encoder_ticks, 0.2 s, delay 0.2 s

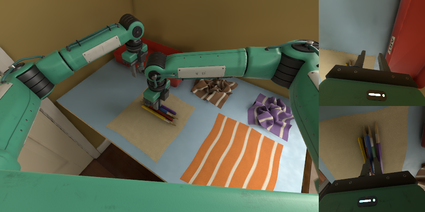R joints 86 13 -100 98 -96 80 -153, 515 42 42, 1 0 -100, 86 -52 1, 13. L joints 72 27 -70 81 71 -98 -72, 676 147 81, 0 1 -100, 85 -52 0, 40. Torso joints 554. Base. Head 4 54. Camera 129 6 575, 58 4 -81, 7 -100 0
3022,2194,910,3161,950,2955,310,13,2864,2352,1252,2965,2860,928,1230,40,554,0,0,2048,2095,2662

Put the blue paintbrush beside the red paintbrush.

3016,2194,906,3159,944,2949,310,10,2864,2352,1252,2965,2860,928,1230,40,554,0,0,2048,2095,2662
